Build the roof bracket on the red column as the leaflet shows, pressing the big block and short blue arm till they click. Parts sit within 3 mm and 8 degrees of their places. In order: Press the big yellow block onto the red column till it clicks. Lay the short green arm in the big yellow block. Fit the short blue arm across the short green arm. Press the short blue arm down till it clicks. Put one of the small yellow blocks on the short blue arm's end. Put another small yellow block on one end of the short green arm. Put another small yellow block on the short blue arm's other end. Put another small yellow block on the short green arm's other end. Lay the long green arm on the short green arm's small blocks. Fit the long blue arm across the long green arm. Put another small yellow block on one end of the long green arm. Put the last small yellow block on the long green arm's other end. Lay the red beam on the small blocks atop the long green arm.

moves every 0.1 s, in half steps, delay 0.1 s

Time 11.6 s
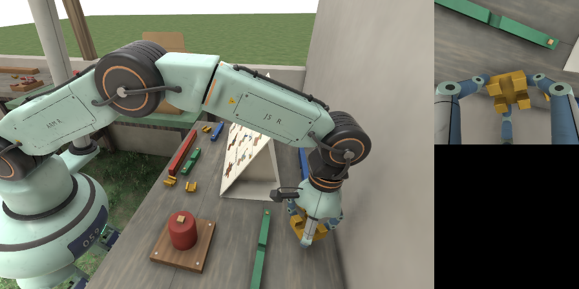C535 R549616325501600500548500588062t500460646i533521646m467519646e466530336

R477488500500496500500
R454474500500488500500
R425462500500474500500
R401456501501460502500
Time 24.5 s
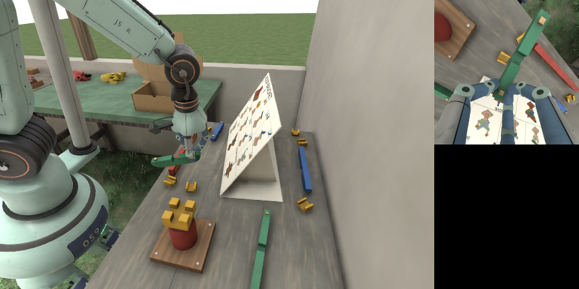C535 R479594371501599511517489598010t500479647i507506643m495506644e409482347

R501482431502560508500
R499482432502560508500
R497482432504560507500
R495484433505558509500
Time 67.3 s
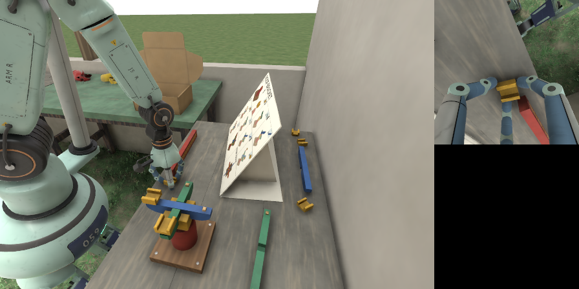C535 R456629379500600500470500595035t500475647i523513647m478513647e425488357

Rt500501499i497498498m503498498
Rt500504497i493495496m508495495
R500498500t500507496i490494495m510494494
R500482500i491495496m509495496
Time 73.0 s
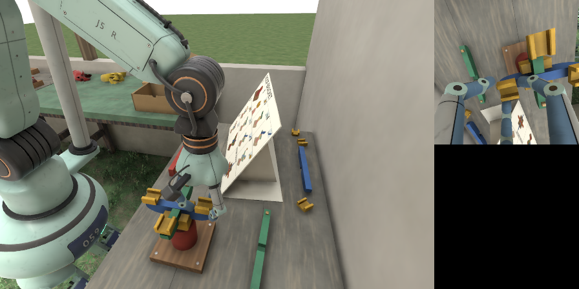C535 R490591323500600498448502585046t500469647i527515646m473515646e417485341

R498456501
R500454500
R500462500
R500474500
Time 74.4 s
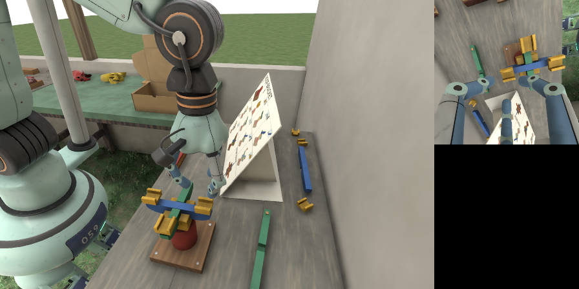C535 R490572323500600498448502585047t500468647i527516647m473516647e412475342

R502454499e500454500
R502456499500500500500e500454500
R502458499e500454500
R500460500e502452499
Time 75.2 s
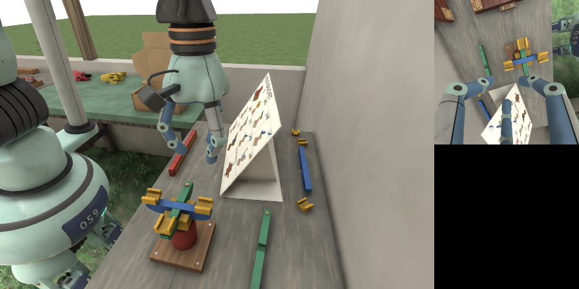C535 R490553323500600498448502585047t500468647i527516647m473516647e413455342

R496500501
hold
hold
R498494501
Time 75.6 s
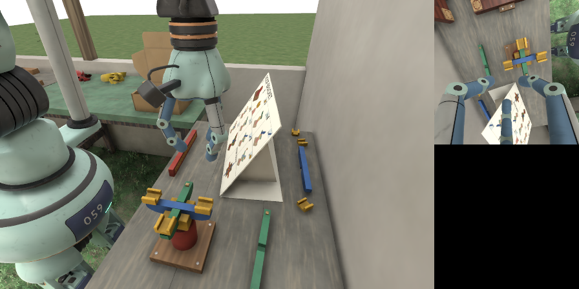C535 R490553323499600498448501585047t500468647i527516647m473516647e414453342

hold
B500501500
B501505500
B502510500
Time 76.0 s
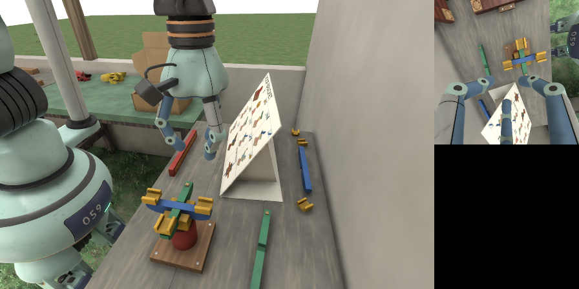C535 R490553323500600498448502585047t500468647i527516647m473516647e414453343

B503516500
B504521500
B504526501
B505529501
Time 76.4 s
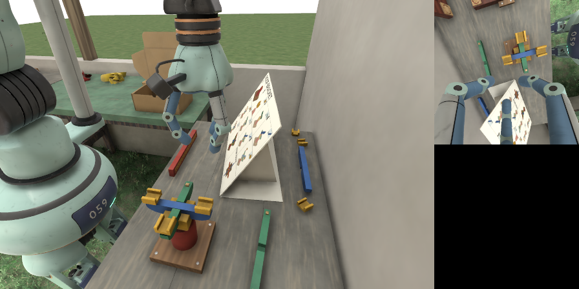C535 R493553330500600498448502585047t500468647i527516647m473516647e417453351

B505532501
B506534500
B506536500
B506537500
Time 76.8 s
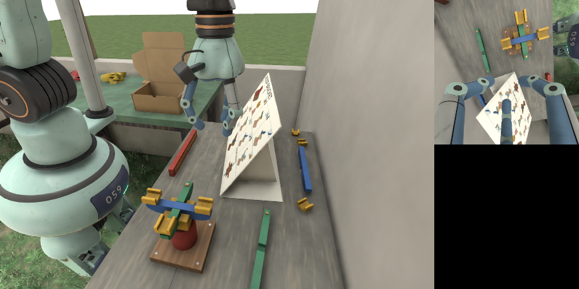C535 R499553344500600498447502585047t500468647i527516647m473516647e423453364

B506536501
B506535501
B505534501
B505531500
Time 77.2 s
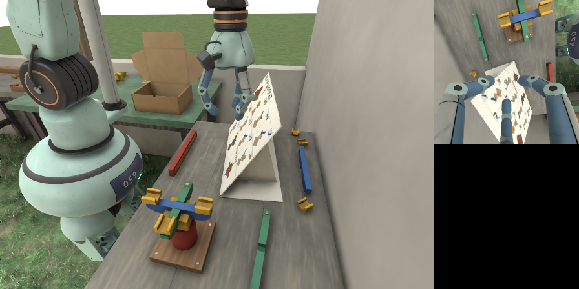C535 R505553359500600498447502585047t500468647i527516647m473516647e430453379

B505527500
B504523500
B503518501
B502513501
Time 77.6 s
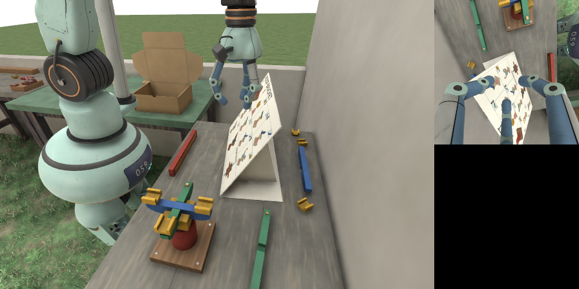C535 R510553369500600498447502585047t500468647i527516647m473516647e434453388

B501508500
hold
hold
hold
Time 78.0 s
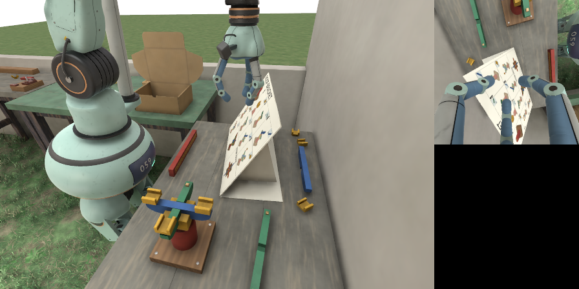C535 R511553372500600498447502585047t500468647i527516647m473516647e435453390

E490503
E466510
E439518
E425523
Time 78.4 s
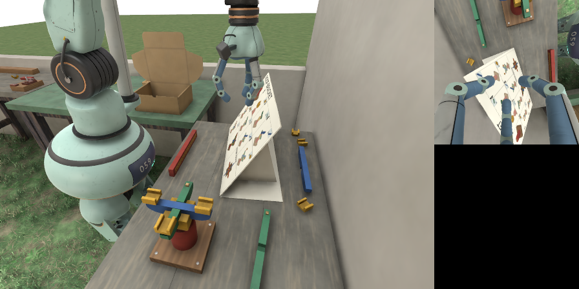C535 R511552372500600498447502585047t500468647i527516647m473516647e435453390

E432520
hold
hold
hold
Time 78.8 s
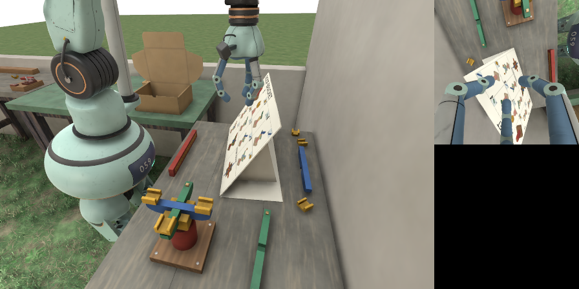C535 R511552372500600498447502585047t500468647i527516647m473516647e435453390

hold
hold
hold
hold
R521502492500502500500
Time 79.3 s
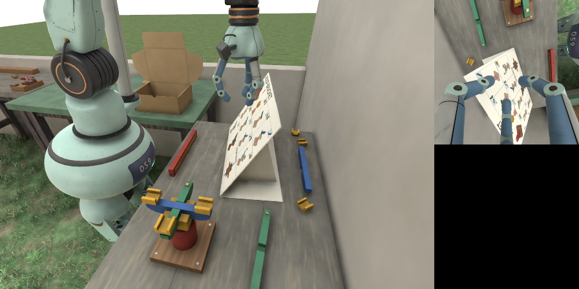C535 R511552372500600498447502585047t500468647i527516647m473516647e435453390

R546504482500506500500
R574512469500514500500
R593518461500522500500
R605520457499528498500
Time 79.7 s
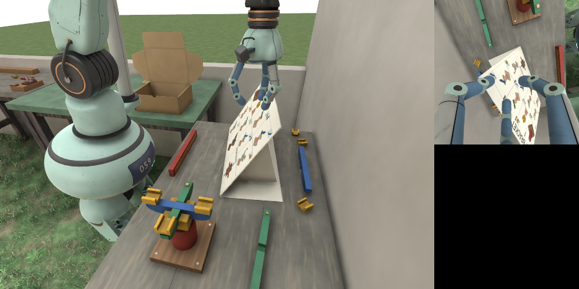C535 R525555366499600498456501590047t500468647i527516647m473516647e449458386

R609520457500532497500
R609522457500534497500
R608528455500534497500
R594546460499534498500
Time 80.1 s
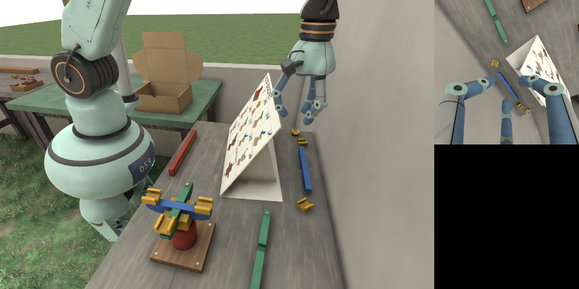C535 R549559357499600499479501598047t500468647i527516647m473516647e469472379

R576570468499534498500
R543596481500532497500
R515614494499532496500
R500618500499534496500
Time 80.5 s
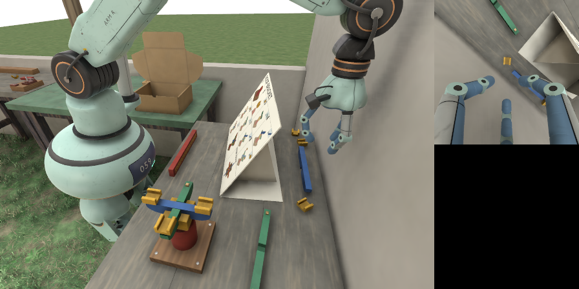C535 R559579352499600499503501600047t500468647i527516647m473516647e482486375

R498618501500532497500
R500612500500530500500
R500602500500526500500
R498586501500518497500
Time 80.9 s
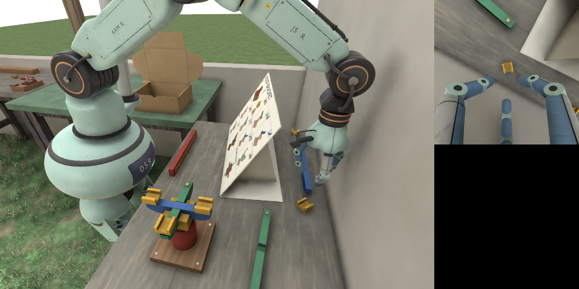C535 R559603352499600500526500597047t500468647i527516647m473516647e488496373

R498568501500512497500
R500550500
R500536500500502500500
R500518500
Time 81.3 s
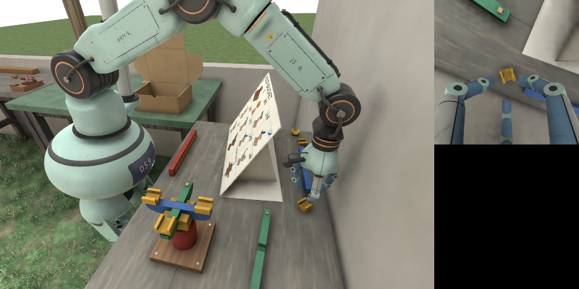C535 R559615352500600500531500595047t500468647i527516647m473516647e491502372

hold
hold
hold
hold
R500520500
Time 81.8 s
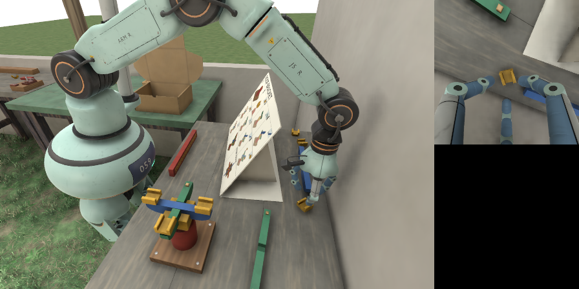C535 R559616352500600500531500595047t500468647i527516647m473516647e491503372

R500540500
R503550500
R501548502
R500538500
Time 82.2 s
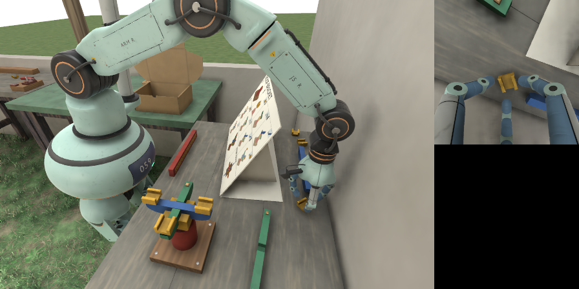C535 R560625352500600500531500595047t500468647i527516647m473516647e494509371

R500526500
hold
R500504500
hold
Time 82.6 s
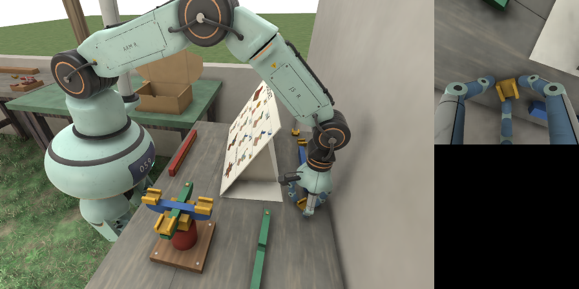C535 R560628352500600500531500595047t500468647i527516647m473516647e495511371

Rt500513500i489494500m510494500
hold
Rt500509500i490494500m510494500
Rt500502498i496497497m504498498
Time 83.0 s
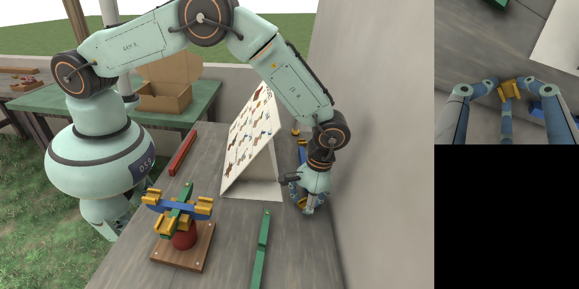C535 R560628352500600500531500595035t500476648i522513649m477513648e495511371

Rt500506496i492494495m508495495
Rt500509495i489493493m511493493
R500490500
R500470500
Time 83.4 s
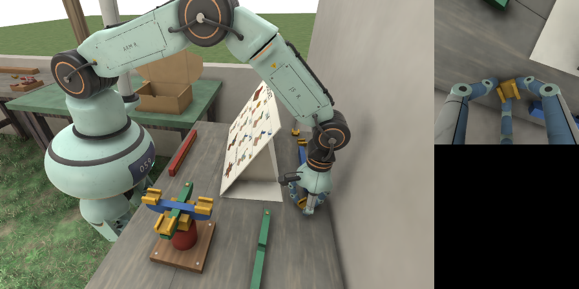C535 R560628352500600500531500595034t500475647i521512646m478513646e495511371

R500458500m510494496
R498460501i490494496
R500470500
hold
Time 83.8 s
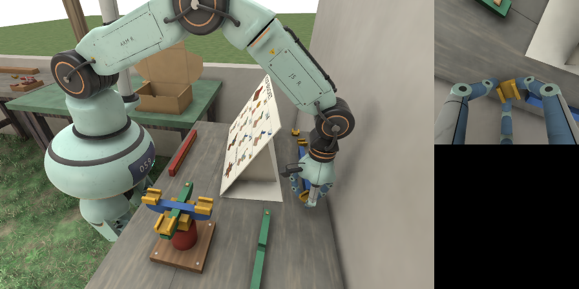C535 R559620352500600500531500595034t500476647i521512646m478513646e493505372

hold
hold
hold
R495476496
R485452493
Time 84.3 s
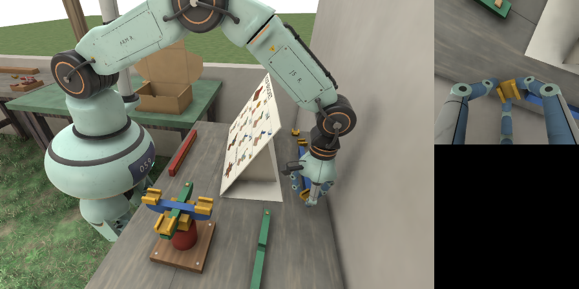C535 R559619352500600500531500595034t500476647i521512646m478513646e492504372

R460436482
R434432469
R415430460
R407436459501504502500
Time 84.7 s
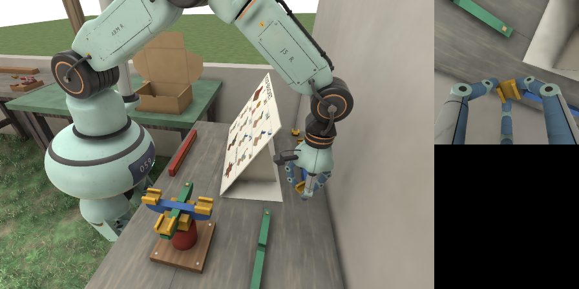C535 R549605347501600500531500595034t500476647i521512646m478513646e482488370

R412444462500522503500
R422450467500544503500
R433460474500558503500
R441470483501564502500
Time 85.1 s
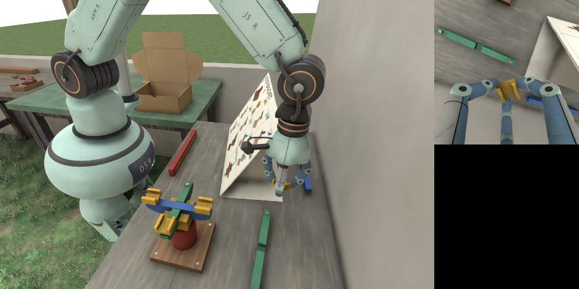C535 R531594340501600500552500586034t500476647i521512646m478513646e469475369

R447476491501566502500m509493496
R448478493500566503500
R446480497500566503500
R444482501498566501500
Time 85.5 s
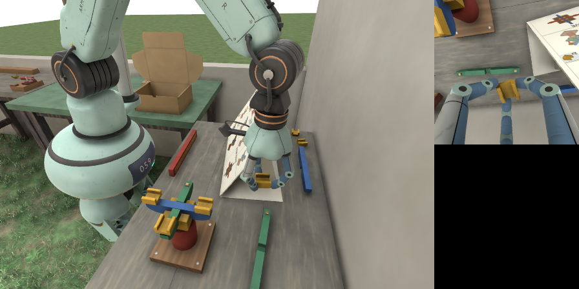C535 R519588338500600500586500551034t500475647i521512646m478512646e461469370

R445486505500564500500
R444486508501566502500
R444488508501566502500
R444488508500566503500
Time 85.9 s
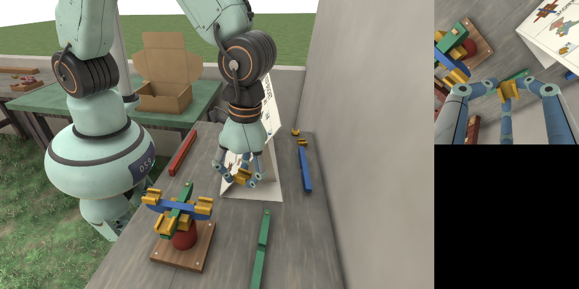C535 R507585339500600501600500504034t500475647i521512646m478512646e453463372

R444488508500566503500
R444488511498566501500
R444488511498566501500
R444488508501566502500
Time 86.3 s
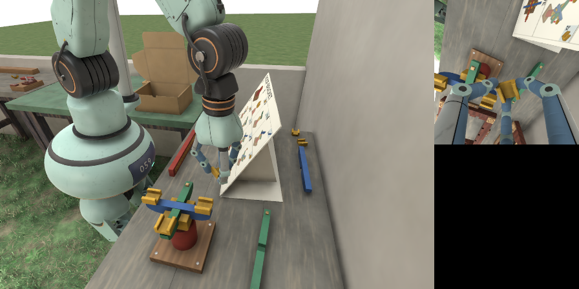C535 R495583341499600500590501456034t500475647i521512646m478512646e444458376

R443492509501566502500
R441498510500564503500
R445512510500554503500
R453528506501542502500
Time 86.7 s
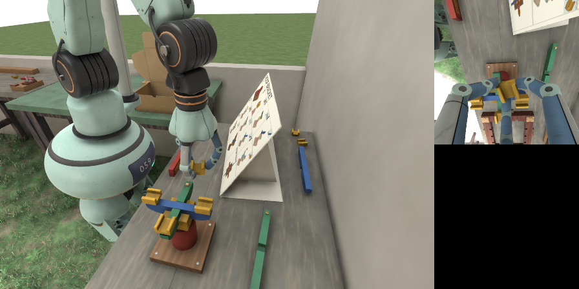C535 R482582343499600501559502419034t500475647i521512646m478512646e437455379

R471536504500524500500
R490532503
R500518500
hold
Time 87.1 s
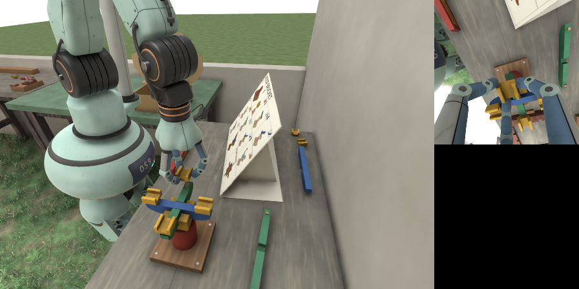C535 R477588343499600502546502411034t500475647i521512646m478512646e439456376

R500500500500500500500
hold
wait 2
R502500499
R502502496
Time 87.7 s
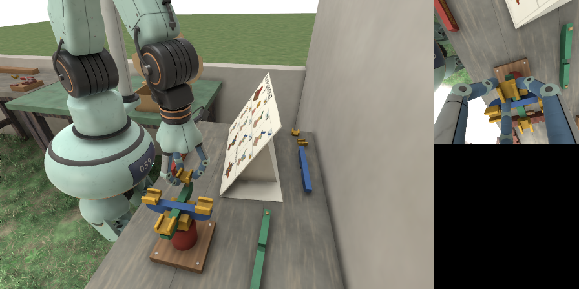C535 R477589343499600502546502411034t500475647i521512646m478512646e439456376

R504504495499498498500
R504504495
R503504498
R502506499
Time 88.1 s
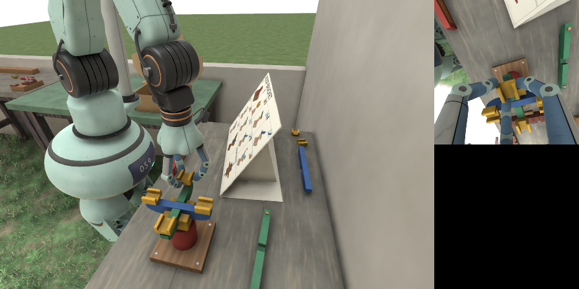C535 R478589342499600501547501412034t500475647i521512646m478512646e440457375

R500508500
R500510500i491493496
R500510500
R500508500
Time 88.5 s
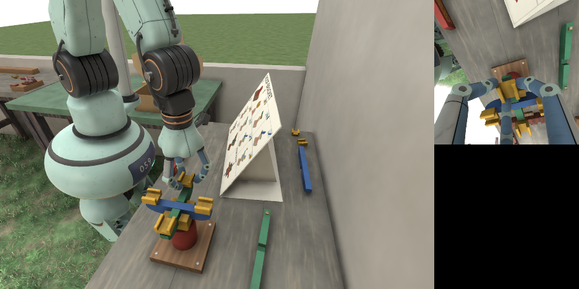C535 R478591342499600501547501412034t500475647i521512646m478512646e442457374

R500506500
R498506501
hold
R500502500
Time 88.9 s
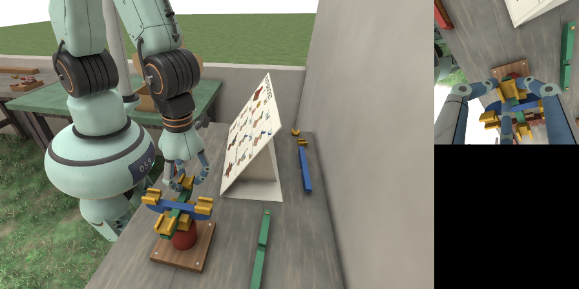C535 R478593342499600501547501412034t500475647i521512646m478512646e442458374

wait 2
Rt500507497i493495497m507495497
Rt500502499i498498499m502498499
Rt500499500i501501500m499501500
Rt500497500i503502500m497502500
Rt500495500i504503500m496502500
Rt500494500i505503500m495503500
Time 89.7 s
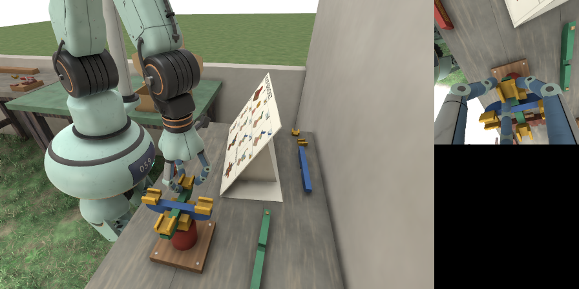C535 R478593342499600501547501412039t500473647i523513646m476514646e442458374

Rt500496500i503502500m497502500
Rt500499500m499501500
R500496500
R500474500
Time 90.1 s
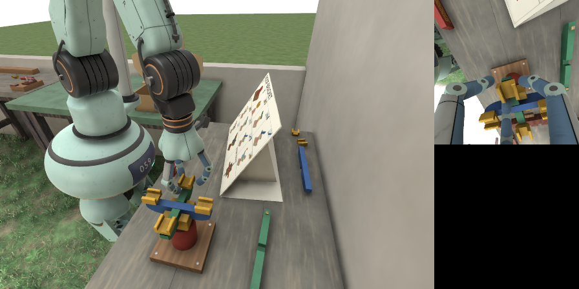C535 R478593342499600501547501412047t500468647i527516647m472516646e442458374

R505452497500498500500t500501500i499499500m501500500
R530448476500490500500i499500500
R558458454500482500500i499500500
R581480437500472500500i501500500
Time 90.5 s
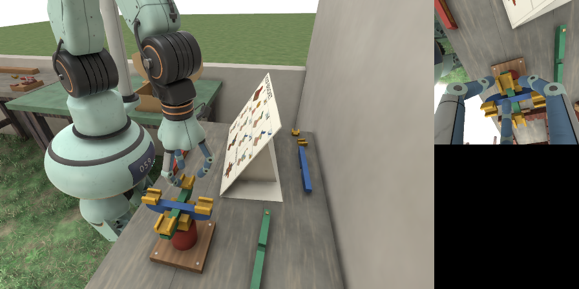C535 R482583339500600501552501414046t500469647i526515646m473516646e440457376

R594500428500462500500i501500500
R600512426500458500500
R598518428499458498500
R590536431499456498500
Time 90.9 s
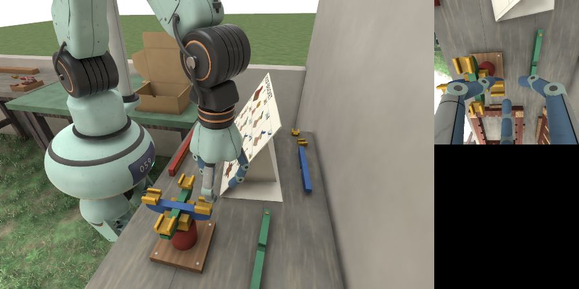C535 R502583324499600501573502432046t500469647i527515647m473516646e454466364

R581556437500458497500
R562578453500460497500
R542590470498464497500
R520584486498472497500
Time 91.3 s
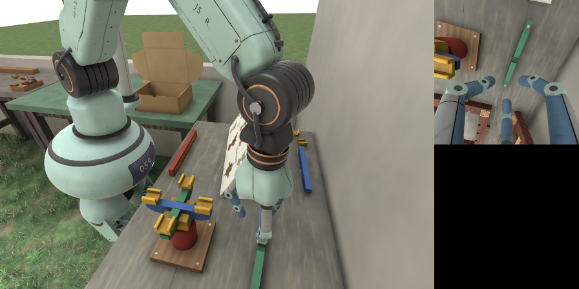C535 R518596312499600501590501457046t500469647i527515647m473516646e467481354

R507574495499480498500
R500556500499490498500
R500538500499496498500
R500518500
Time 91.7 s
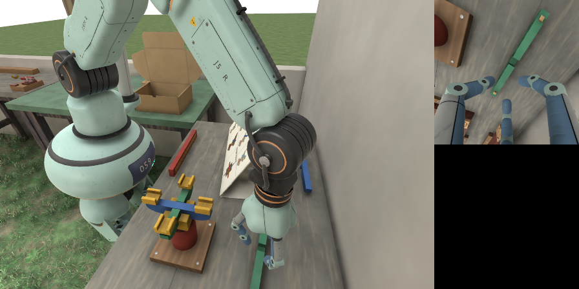C535 R520610311500600501595500469046t500469647i527515647m473516646e471488350

hold
hold
hold
R504522499
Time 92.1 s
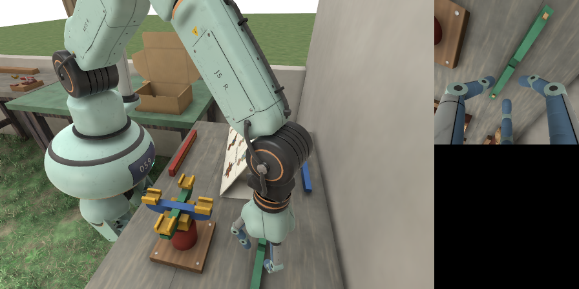C535 R520612311500600500595500469046t500469647i527515647m473516646e472489350

R508546497498502501500
R507556495
R505550497
R500540500t500506498i493496498m507496498
